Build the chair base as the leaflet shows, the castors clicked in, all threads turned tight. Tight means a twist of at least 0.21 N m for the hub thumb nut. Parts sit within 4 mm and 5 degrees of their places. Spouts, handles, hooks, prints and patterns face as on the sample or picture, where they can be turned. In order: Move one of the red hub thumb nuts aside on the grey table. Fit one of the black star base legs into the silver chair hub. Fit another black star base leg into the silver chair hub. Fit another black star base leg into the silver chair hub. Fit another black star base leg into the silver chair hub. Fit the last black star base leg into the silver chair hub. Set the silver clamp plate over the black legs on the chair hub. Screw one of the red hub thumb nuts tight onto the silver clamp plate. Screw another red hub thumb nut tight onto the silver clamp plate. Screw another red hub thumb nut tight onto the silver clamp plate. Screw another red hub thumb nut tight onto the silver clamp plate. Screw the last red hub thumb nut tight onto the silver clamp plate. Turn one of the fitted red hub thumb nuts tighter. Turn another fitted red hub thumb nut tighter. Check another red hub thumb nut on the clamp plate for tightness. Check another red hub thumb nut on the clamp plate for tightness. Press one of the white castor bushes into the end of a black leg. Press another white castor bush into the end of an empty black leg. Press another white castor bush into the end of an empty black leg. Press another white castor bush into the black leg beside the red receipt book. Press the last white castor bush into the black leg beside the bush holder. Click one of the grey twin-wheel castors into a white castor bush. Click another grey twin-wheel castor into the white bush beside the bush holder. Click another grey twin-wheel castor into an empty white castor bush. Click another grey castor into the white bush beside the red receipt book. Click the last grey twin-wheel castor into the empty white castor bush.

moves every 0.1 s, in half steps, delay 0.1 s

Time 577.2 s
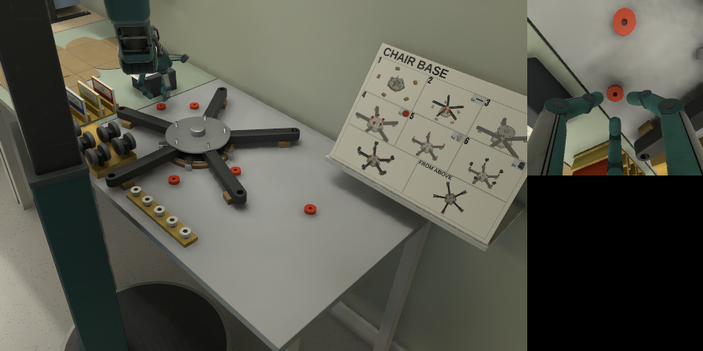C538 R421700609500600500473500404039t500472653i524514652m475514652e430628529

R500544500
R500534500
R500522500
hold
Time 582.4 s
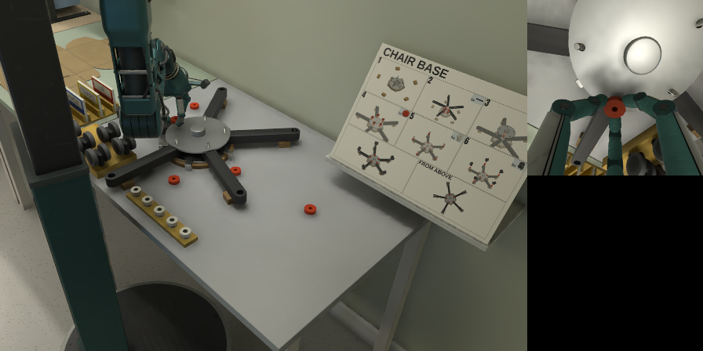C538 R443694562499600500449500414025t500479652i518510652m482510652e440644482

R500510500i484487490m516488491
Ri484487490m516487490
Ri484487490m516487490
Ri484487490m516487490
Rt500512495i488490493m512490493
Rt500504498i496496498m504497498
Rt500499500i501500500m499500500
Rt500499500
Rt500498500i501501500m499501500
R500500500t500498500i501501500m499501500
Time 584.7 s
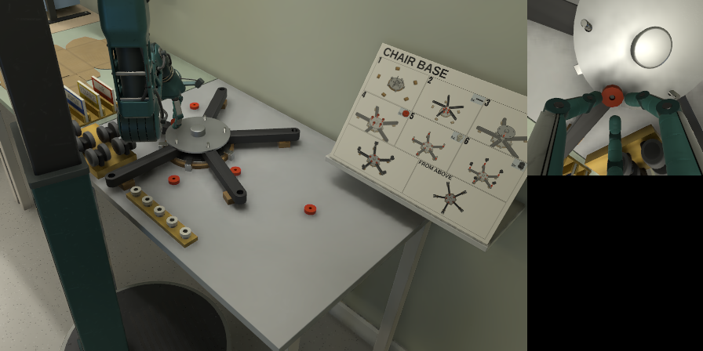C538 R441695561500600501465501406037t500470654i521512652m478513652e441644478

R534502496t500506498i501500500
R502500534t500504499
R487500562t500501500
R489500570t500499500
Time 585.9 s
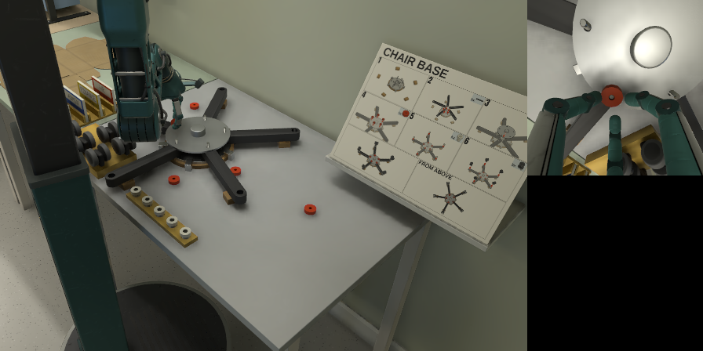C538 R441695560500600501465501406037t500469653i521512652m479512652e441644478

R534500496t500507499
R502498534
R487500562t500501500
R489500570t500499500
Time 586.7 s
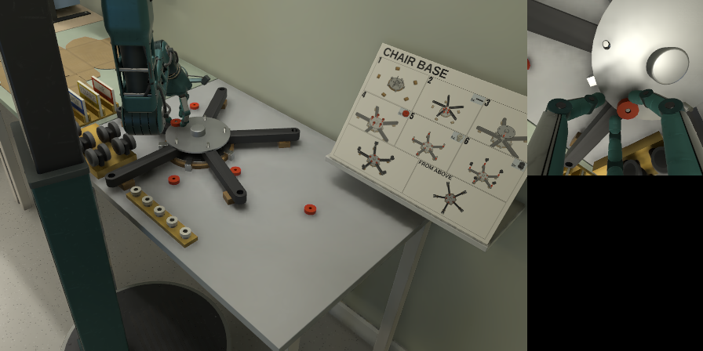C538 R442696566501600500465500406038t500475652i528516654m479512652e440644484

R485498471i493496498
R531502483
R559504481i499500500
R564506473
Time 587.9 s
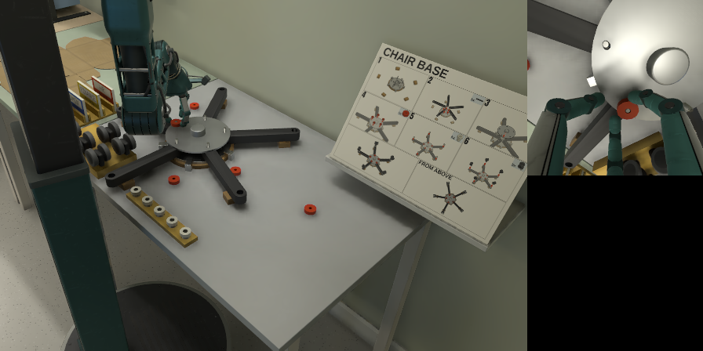C538 R442696566501600500465500406038t500474652i527516654m479512652e440644484

R483500471i494496498m499501500
R533502482
R559504481i499500500
R564504473t500504499
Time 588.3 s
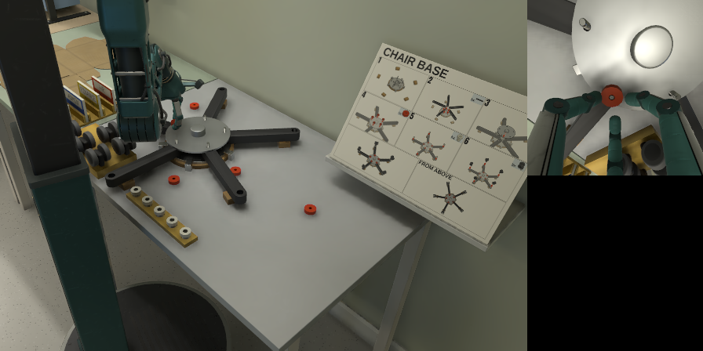C538 R441695560500600501465501406037t500470653i522513652m478513652e441644478

R534500496t500506499
R502498534t500504499
R487500562t500501500
R489500570m504498499
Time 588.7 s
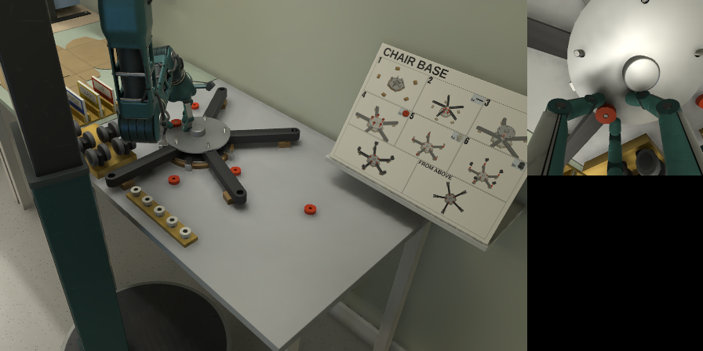C538 R446696561500600500465500406038t500475652i522513653m472516654e440644478

R482502531t500499500m507496498
R467500483
R453498455m501499500
R449500454
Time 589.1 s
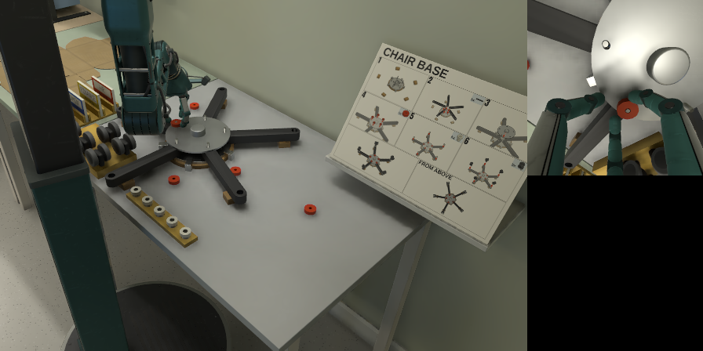C538 R442696566501600500465500406039t500474652i528516654m478513652e440644484

R485500471i493496498
R528502488
R540504505i499500500
R531502511
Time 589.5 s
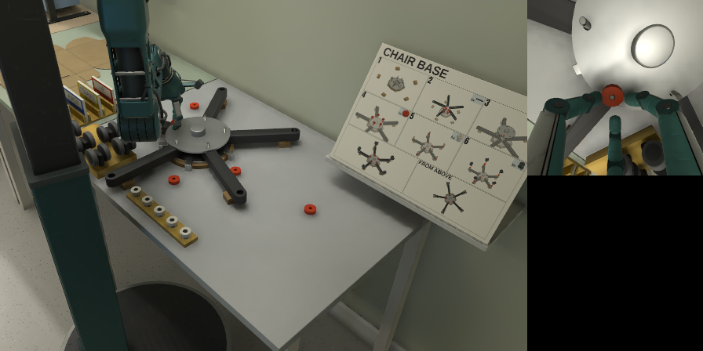C538 R440696561500600501465501406036t500471653i521512652m478513652e441644478

R514498507t500504499
R504498501t500501500
R498500500
hold
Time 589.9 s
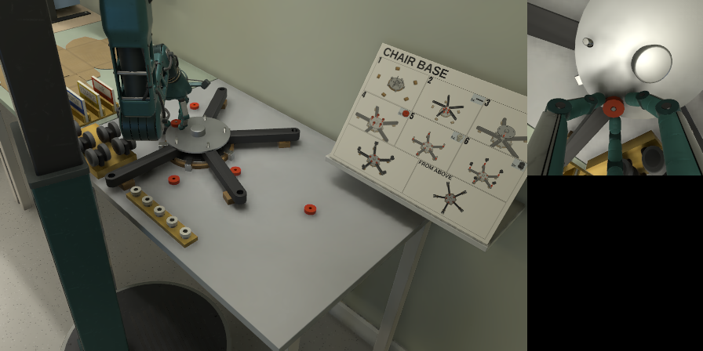C538 R443696562500600500465500406034t500475652i522513653m478513652e440644480

hold
hold
hold
hold
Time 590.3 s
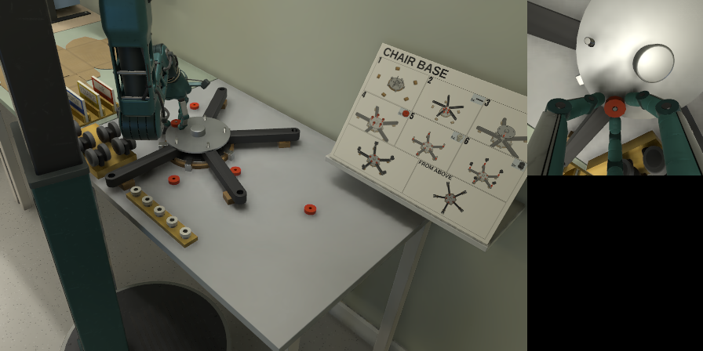C538 R443696562500600500465500406034t500474652i522513653m478513652e440644480

hold
hold
hold
hold
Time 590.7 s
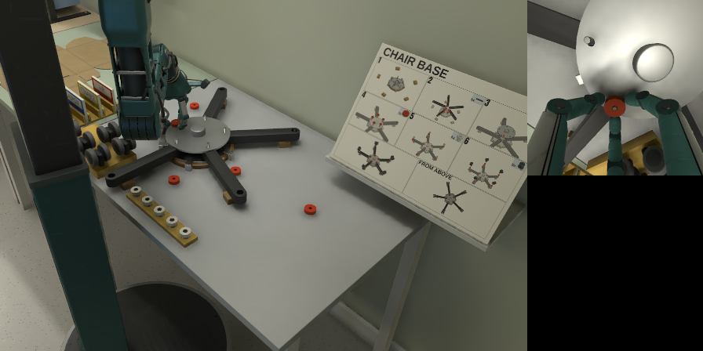C538 R443696562500600500465500406034t500474652i522513653m478513652e440644480

R512500528
R517500549
R497500523
R471500482
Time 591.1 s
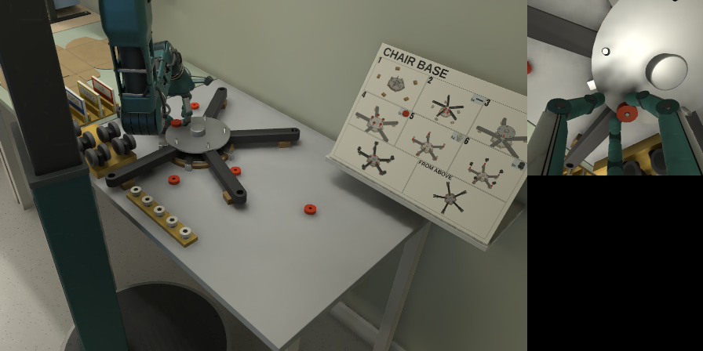C538 R445696568500600500465500406035t500474652i522513653m477513653e440644485

R454500459
R450500458
R485500471i494496497
R532500480i496498498
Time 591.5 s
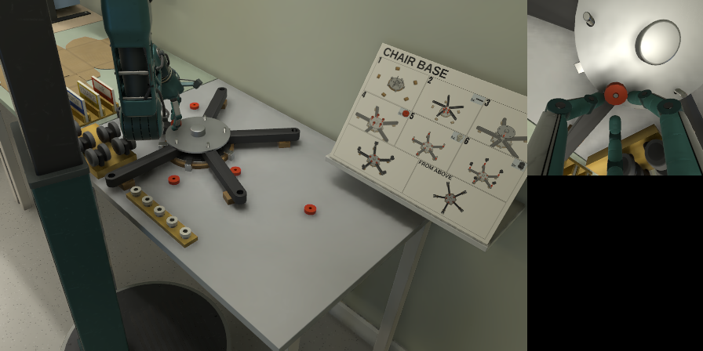C538 R437696561500600501465501406036t500474652i524514653m478513653e440644480

R559502481i499500500
R562504474
R533502499t500506498
R502498534
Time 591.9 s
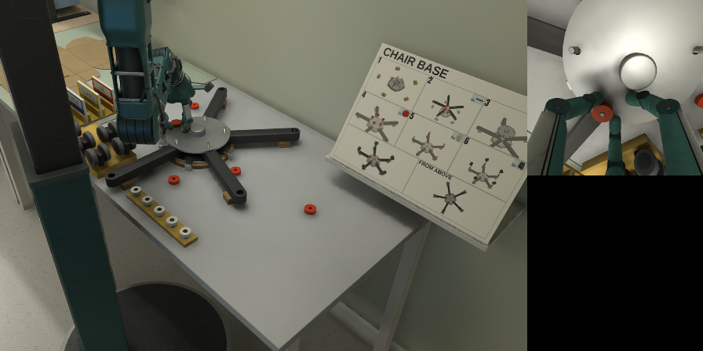C538 R447696558500600500465500406035t500473653i522513653m478513653e440644475

R487498562t500501500
R489498570
R482502531t500499501m507496498
R469502482m505497498
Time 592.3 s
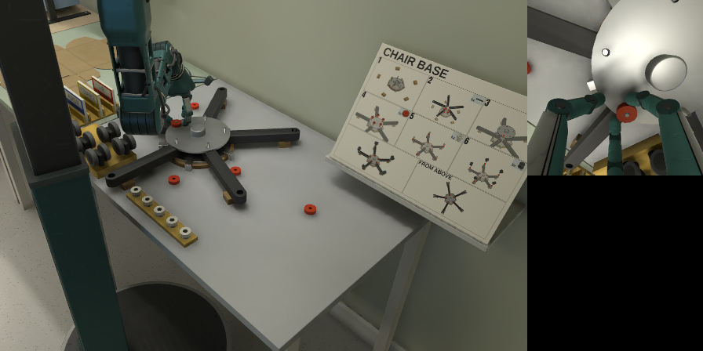C538 R445696569500600500465500406036t500475652i522513653m476514653e440644485

R455498457m501499500
R449498454
R483500471i494496498
R528502486
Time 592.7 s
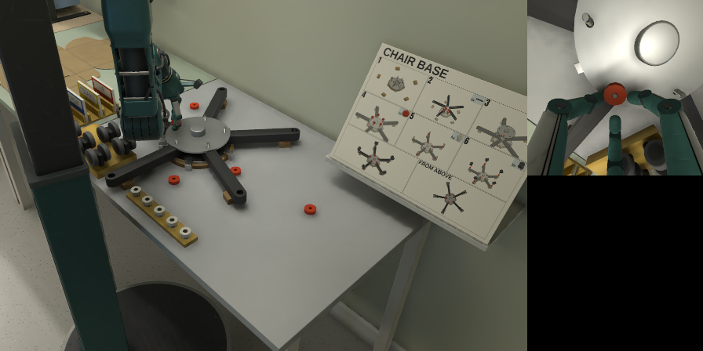C538 R437696561500600501465501406036t500474653i524514653m478513653e440644480

R540502503t500501499i499500499
R531504511498498500500
R514500509500482500500t500504499
R503498503500466500500t500501500
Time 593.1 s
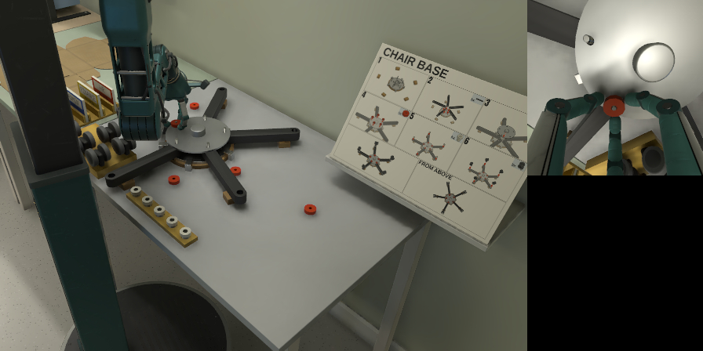C538 R443696562500600500467500406035t500474652i522513652m478513653e440644479

R498498502500474500500
R498500502500490500500i500500501
hold
hold
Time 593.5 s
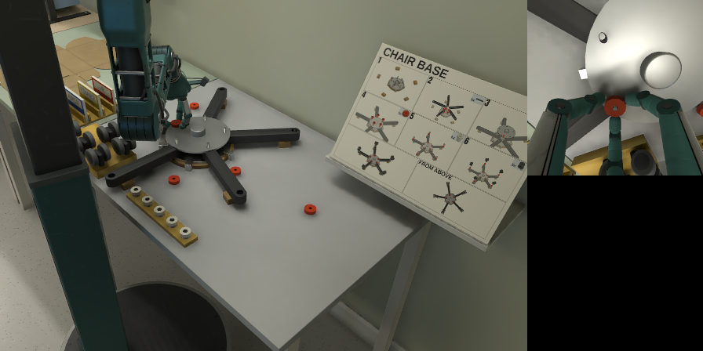C538 R443696563500600500482500402034t500475652i522513652m478513653e440644479

Rt500503500i498499500m503498500
Rt500505500i495497500m505497500
Rt500505500
R500502500t500505500i495497500m500500499
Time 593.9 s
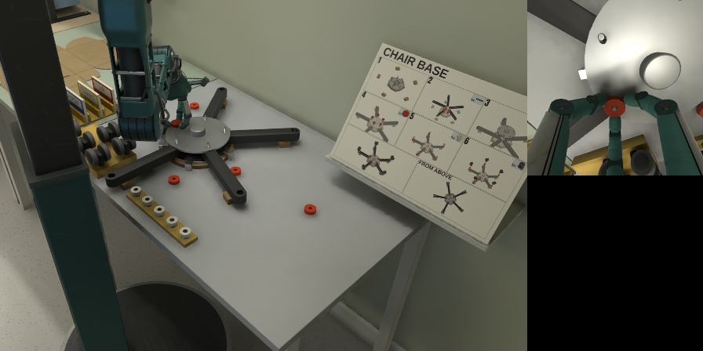C538 R443696562500600500481500402029t500478653i519511653m480512653e440644479

Rt500506498i493496497m509495496
Rt500517492i479488487m523486487
Rt500525486i469482478m533481478
Rt500523487i472484481m530483480
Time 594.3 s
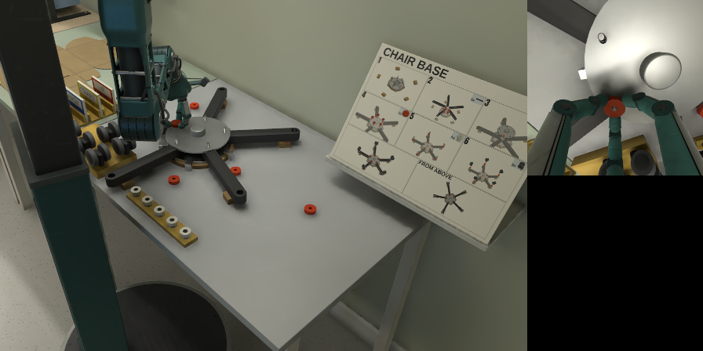C538 R443696562500600500481500402025t500480653i517510652m481511652e440644479

Rm529483481
Ri473485482
R500500500500504500500
R500500500500526500500
R500500500500552500500
R500500500500570498500
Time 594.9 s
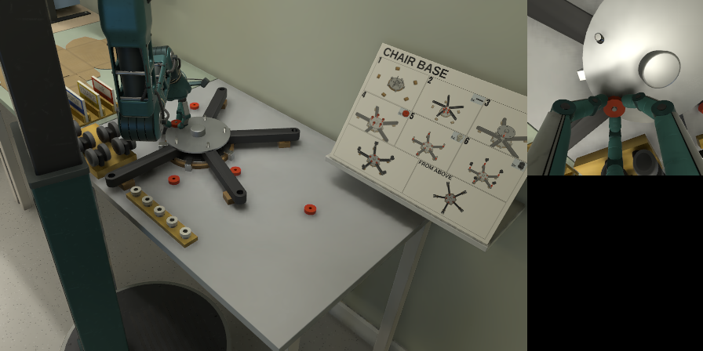C538 R443696562500600500474500403024t500480652i517510652m482511652e440644479

R500500502500578498500
R500500502500584500500t500524486i472484480m530482479
R500500502500588500500t500527484i468482476m533480475
R500500502500588500500t500530482i465480473m536478472
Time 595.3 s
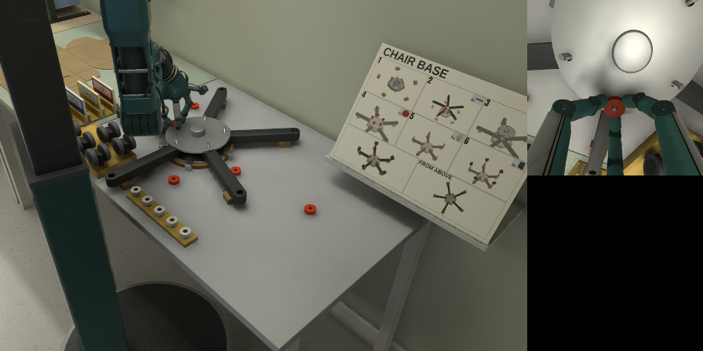C538 R443696562500600500427500432024t500480652i517510652m482511652e440644485

R502500502500586500500t500531481i464479471m538478470
R502500502500578500500m537478470
R502498502498570500500m537478470
R502498502498560500500
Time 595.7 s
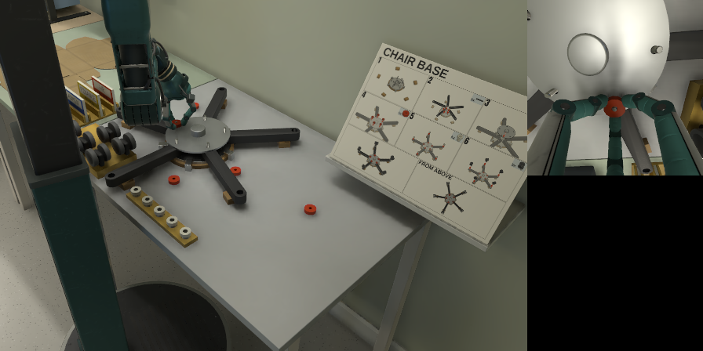C538 R443696562500600501401500487023t500480652i517510652m482510652e438643495

R502500502500550500500
R504498501500530500500
hold
hold
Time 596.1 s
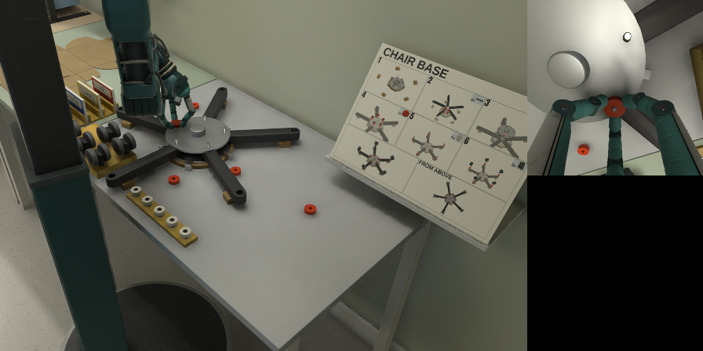C538 R442696562501600500402501522023t500480652i517510652m482510652e437641501

Rt500524487i471483480m530482480
R502498502t500509496i489494495m511493495
Rt500499500i500500501m500500501
Rt500499500i501500500m499500500
Rt500499499i501500499m499501499
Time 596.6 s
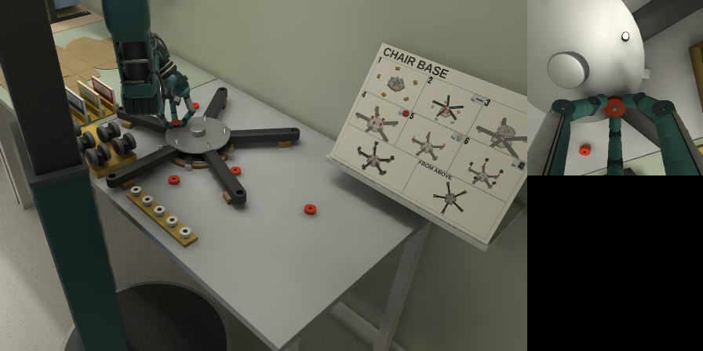C538 R442696562501600500403501523026t500479652i518510653m481511653e437641501

Rt500498500i501500499m499501499
Rt500497500i501501499m498501499
Rt500498500
Ri500500499
